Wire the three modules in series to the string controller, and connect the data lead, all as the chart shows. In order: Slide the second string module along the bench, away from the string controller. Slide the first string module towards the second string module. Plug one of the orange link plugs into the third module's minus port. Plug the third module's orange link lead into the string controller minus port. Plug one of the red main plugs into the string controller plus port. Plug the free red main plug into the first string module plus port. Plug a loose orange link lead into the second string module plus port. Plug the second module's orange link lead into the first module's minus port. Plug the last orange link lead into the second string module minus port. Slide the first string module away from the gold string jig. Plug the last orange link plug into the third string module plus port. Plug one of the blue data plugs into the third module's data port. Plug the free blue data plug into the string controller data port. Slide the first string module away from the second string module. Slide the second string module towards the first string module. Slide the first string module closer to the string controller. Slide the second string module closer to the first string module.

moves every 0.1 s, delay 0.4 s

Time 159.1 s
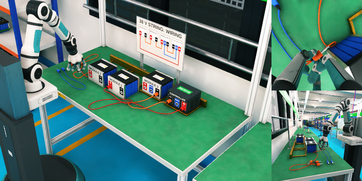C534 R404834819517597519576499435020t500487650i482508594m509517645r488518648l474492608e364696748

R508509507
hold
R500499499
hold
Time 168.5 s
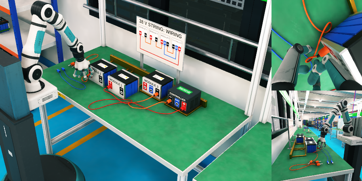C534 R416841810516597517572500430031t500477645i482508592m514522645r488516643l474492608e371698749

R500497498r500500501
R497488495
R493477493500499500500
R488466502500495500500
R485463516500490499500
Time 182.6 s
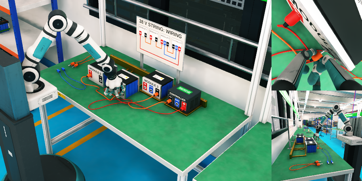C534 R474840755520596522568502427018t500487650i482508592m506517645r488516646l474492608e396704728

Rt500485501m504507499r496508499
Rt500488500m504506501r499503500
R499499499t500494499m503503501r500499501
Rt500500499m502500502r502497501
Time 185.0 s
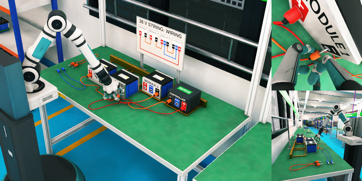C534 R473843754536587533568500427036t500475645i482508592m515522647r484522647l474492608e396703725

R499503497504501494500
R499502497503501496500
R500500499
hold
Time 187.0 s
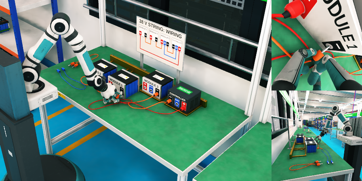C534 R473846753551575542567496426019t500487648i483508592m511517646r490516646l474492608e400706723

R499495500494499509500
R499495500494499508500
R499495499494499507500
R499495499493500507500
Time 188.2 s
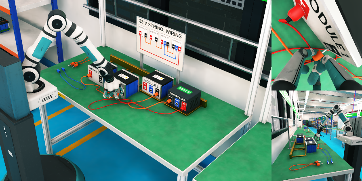C534 R472842753523594524570501429019t500486648i483508592m510517646r490515646l474492608e395703726

R499499499500500500500
hold
hold
R500499500
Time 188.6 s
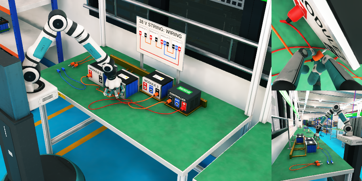C534 R472841753518597518570501428019t500486648i483508592m510517646r490515645l474492608e396704728

R501499501
R502499503
R503499504
R503499504
R504499504
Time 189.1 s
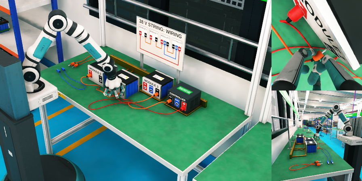C534 R473841753517597518570501428019t500486648i483508592m510517646r490515645l474492608e396704728

R506499505
R500500500500500500500
R498499498
hold
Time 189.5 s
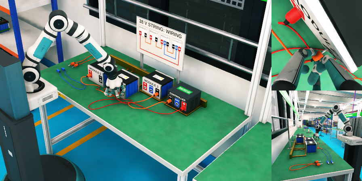C534 R474841754517597518570501428019t500486648i483508592m509517646r489515646l474492608e397704729

hold
hold
hold
Rt500518489m495490494r505489494
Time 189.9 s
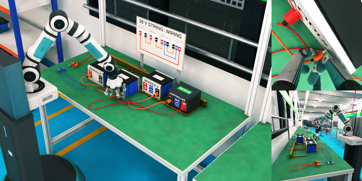C534 R474841755517597518570501428019t500487648i483508592m510517646r490516645l474492608e397704729

Rt500489499m505506499r495506499
hold
Rt500488499m504506499r495506499
R500498499500500499500t500487500m504506500r495507501
R500499500t500493499m502501501r498503502
Rt500499499m501499502r499500502
Rt500504499m500497502
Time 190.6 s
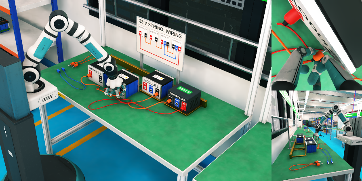C534 R474841754517597518570501428028t500481646i483508592m513520645r488518644l474492608e397704729

Rt500505500
Rt500503500
R499499499
hold
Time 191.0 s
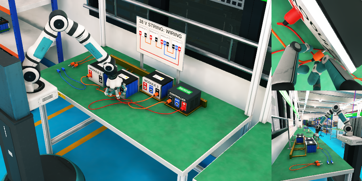C534 R474841754517597518570501428042t500470646i483508592m516524646r484524646l474492608e397704729

hold
R496499496500499500500t500502499
R493498492500498499500
R492498491
R493499492t500501499
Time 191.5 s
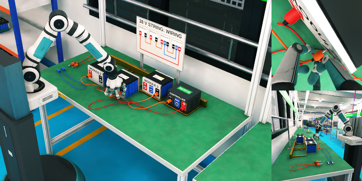C534 R474841754517597518570501428037t500475646i483508592m516522647r484522646l474492608e397704729

R496499495
R498499498500499500500
hold
hold
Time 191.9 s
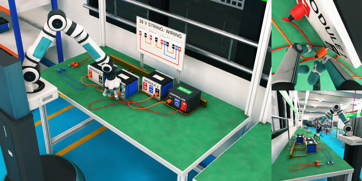C534 R471841752518597518571500430036t500477645i483508592m516522647r484522646l474492608e395703727

Rt500504503m498497500r502497500
Rm497496500
Rt500505502m496494498r504495498
Rt500509498m495493497r504494498
Rt500511496m495493496r504494498
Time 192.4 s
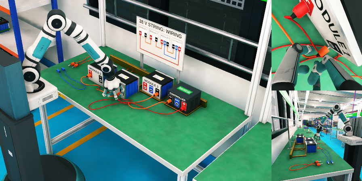C534 R471841751518597518572500430035t500477644i483508592m516522647r484522646l474492608e394703727

Rt500512495m495493496r504495498
Rt500512495m496492495r504495498
Rt500512494r504495497
Rt500512494r504495498
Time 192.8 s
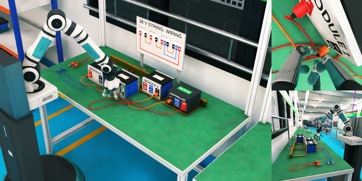C534 R471841751518597518572500430024t500483646i483508592m512517646r487518645l474492608e394703727

Rt500512493m498491496r504495497
Rt500513492r503495498
Rt500513492r504494497
R500499500
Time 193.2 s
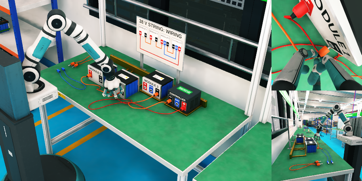C534 R471841751518597518571500430011t500492644i483508592m509516644r492512643l474492608e394703727

R503499502t500513492r503494496
R505499505
R507499507
R509499508m500490496
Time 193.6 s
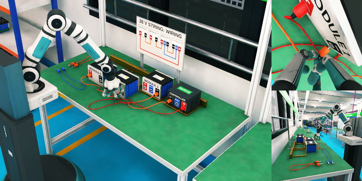C534 R471841751518597518571500430009t500494644i483508592m509517645r494510643l474492608e394703727

R510499509
R512499510
R513499511
R511499510
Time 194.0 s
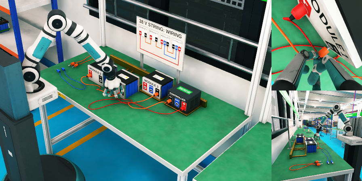C534 R472841752517597518571500430008t500495644i483508592m506517644r491509643l474492608e395703728

R510499508
R510499507501500498500t500509494
hold
hold
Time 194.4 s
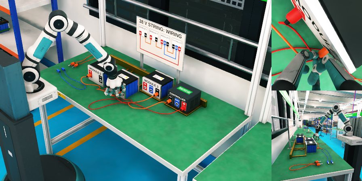C534 R474841755517597518571501430008t500495644i483508592m504517643r490509643l474492608e397705729

R506499503
R502499500500500499500
R498499498500500500500
R496499496
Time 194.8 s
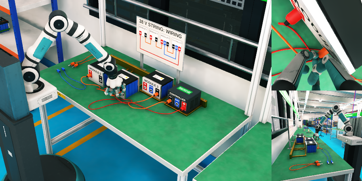C534 R474841755517597518571501430008t500495644i483508592m504517643r489508643l474492608e397705729

R496499496500499500500
Rm501490496
Rm500489496
Rm500489495r506495496
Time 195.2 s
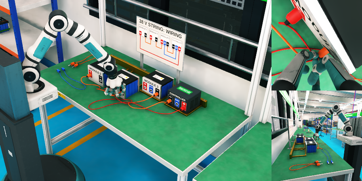C534 R474841754517597518571500430008t500495644i483508592m505517644r490508643l474492608e396704729

Rt500496500m502503500r498503500
Rt500493501m503503500r498504500
Rt500493502
Rt500493501m504503500r498504500
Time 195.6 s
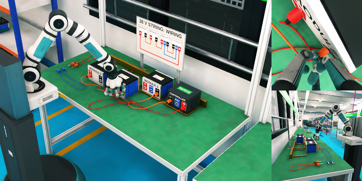C534 R474840754517597518572500430008t500495644i483508592m506517644r490508643l474492608e396704728

Rt500493501m505503501r499504500
R499500500t500493501m506503502r498506502
Rt500493501m505502502r497508503
Rt500493501m503500502r496507504
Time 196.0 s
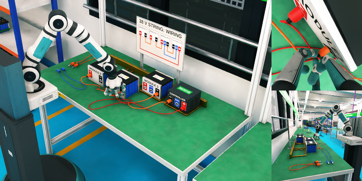C534 R473840754517597518572500430013t500491644i483508592m508519644r489510642l474492608e396704728

Rt500493500
hold
Rt500498499r500501501
Rt500501498
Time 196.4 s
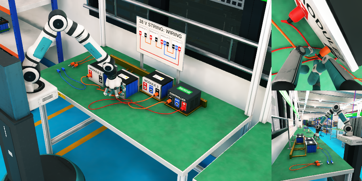C534 R473841754517597518572500430027t500482646i483508592m514522645r487516644l474492608e396704728

Rt500502498
R499497499
R495486495
R490473493500499500500
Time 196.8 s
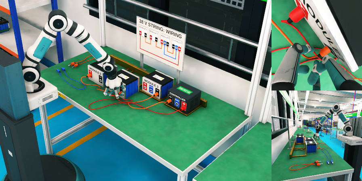C534 R473841754517597518572500430036t500475646i483508592m515522647r484521646l474492608e396704728

R482461500500492500500
R476457512500483500500
R474463527500475500500
R474472537500469500500
R475479542500467500500
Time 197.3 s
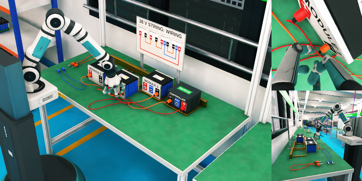C534 R471835752517597518572500431034t500477644i483508592m515521647r484521647l474492608e391701727

R475482543500467500500
R474487542500467500500
R474492542501467500500
R475496542501467500500
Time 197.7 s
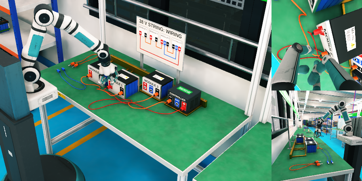C534 R461820760512597522589500454034t500477644i483508592m515521647r485521647l474492608e377695727

R475499542501467500500
R475499542501467500500
R474499541501468499500
R474499541501468499500
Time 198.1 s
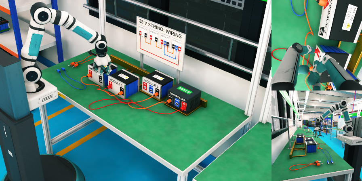C534 R449814781499597524600499509034t500477644i483508592m515521647r485521647l474492608e374694730

R474499541501468500500
R475499542501467500500
R475499542501467500500
R474499541502468500500
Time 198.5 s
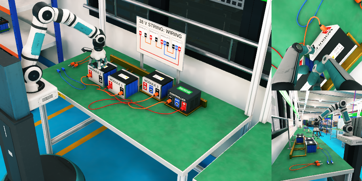C534 R438813800489597521583498555034t500477644i483508592m515521647r485521647l474492608e376696737

R474499541502468500500
R475499542501468500500
R475500542501468501500
R474504542501468501500
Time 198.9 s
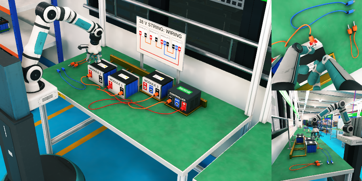C534 R426813819480597514546497589034t500477644i483508592m515521647r485521647l474492608e378700748

R474508541502468500500
R474514541502468500500
R474519541501468501500
R475523540501468501500
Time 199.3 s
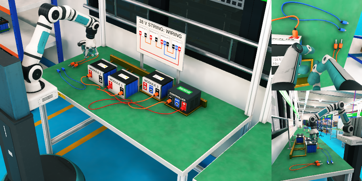C534 R415813838475597504499496600034t500477644i483508592m515521647r485521647l474492608e378706761

R477523537502471500500
R482517528502478500500
R488510518501485500500
R494504508501492500500
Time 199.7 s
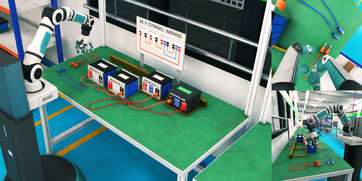C534 R404820856476597492452495587034t500477644i483508592m515521647r485521647l474492608e378718777

R498501502
hold
hold
hold
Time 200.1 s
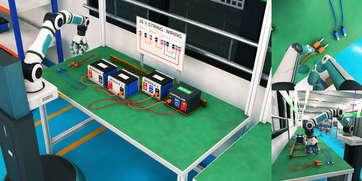C534 R396828869479597485424494565034t500477644i483508592m515521647r485521647l474492608e375731789

hold
R501498498
hold
R501498498
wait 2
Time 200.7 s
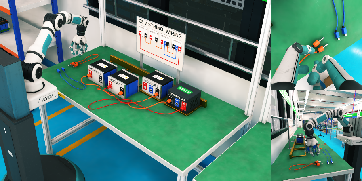C534 R395828870480597485423493564034t500477644i483508592m515521647r485521647l474492608e375732789

R498511497500499500500t500498502
R495524495500498500500
R494530494500497500500
R494529495500497500500
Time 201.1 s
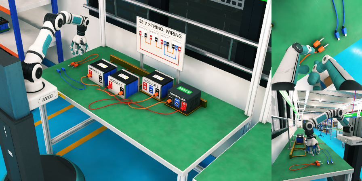C534 R396828870480597486423493564034t500477644i483508592m515521647r485521647l474492608e375731789

R494526495500498500500
R495521495
R496517496
R497513497
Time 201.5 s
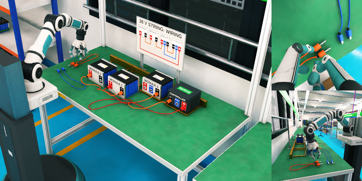C534 R394837869480597485421493561036t500475646i483508592m515521647r485521647l474492608e375734790

R498507498
hold
hold
Rt500510500m496494500
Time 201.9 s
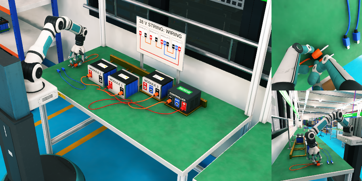C534 R392848867480597484420494560036t500475646i483508592m515521647r485521647l474492608e375737792

Rt500511502m493490497r505494500
Rt500512501m492489495
Rt500516496m492488493
Rt500519492m491487491r502497500
Rt500525486m492486491r502497500
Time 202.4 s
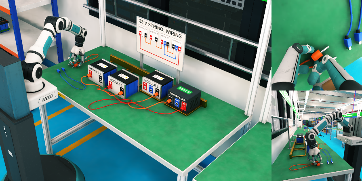C534 R391849867480597484420493560034t500477646i483508592m515521647r485521647l474492608e375738793

Rt500526485
Rt500526484
Rr501494498
Rt500525484m493483490
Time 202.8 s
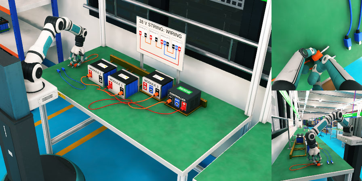C534 R391849867480597484420494560020t500486649i483508592m510516645r488518648l474492608e375737793

Rt500525484
hold
hold
hold
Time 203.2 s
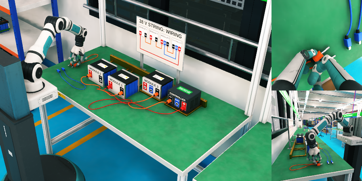C534 R391849867480597485420493560020t500490648i483508592m510519646r489520649l474492608e375737793

R499487498
R499474496500502500500
R500470486500512500500t500507494
R501476474500523500500t500507495
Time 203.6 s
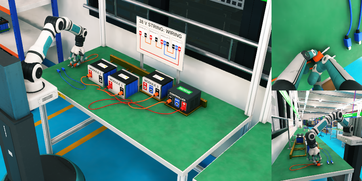C534 R391849867480597485420493560021t500491649i483508592m510520646r489521649l474492608e375737793

R502483468499529500500
R501488467499531500500t500515491
R501491467499532500500t500521488m493485491r502495498
R501491467499532500500t500526485
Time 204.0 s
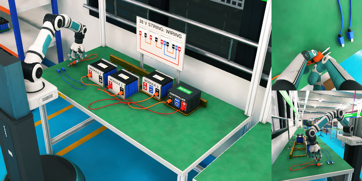C534 R391842866480597485423493563021t500491648i483508592m510521646r488521649l474492608e374731789

R501491466499531500500
R501491466499531500500
R501491466499531500500
R500491467499531500500
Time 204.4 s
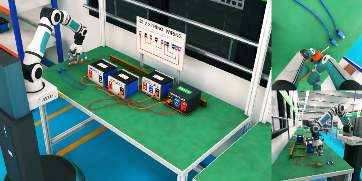C534 R391835851475597496463494593020t500487649i483508592m510517645r488518648l474492608e374716777

R502492467499531501500
R503493468499531501500
R508495469499531500500
R512497470499531500500
